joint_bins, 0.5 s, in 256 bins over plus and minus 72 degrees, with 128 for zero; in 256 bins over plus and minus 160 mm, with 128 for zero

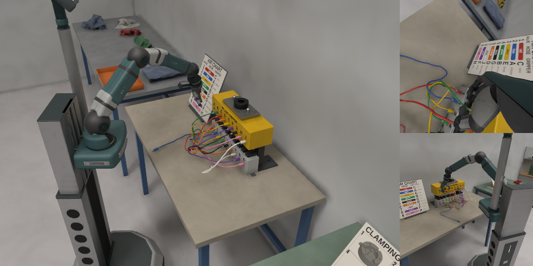R joints -44 41 81 40 -55, 516 409 1071, 28 -42 -87, 0 90 -43, 18, tips 17 24 106, 17 70 108, 6 44 75. Torso joints 749. Base. Camera 516 -1315 2060, 0 83 -56, 100 0 -1

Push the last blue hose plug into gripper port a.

128 132 131 148 217 46 128 128 128 128 128 128 128 128 128 128 128 128 128
